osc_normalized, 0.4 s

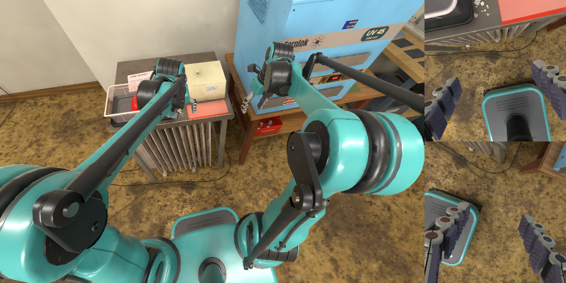R 507 -299 173, 11 9 -99, 15 -99 -7, 66. L 539 1 183, 26 0 -97, -2 -100 0, 90. Camera 39 -16 765, 49 -11 -86, -22 -97 0

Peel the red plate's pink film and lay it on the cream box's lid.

[0.336, 0.106, -0.208, 0.104, -0.139, 0.160, -0.13, 0.351, -0.310, -0.285, -0.006, -0.304, -0.033, -0.55]
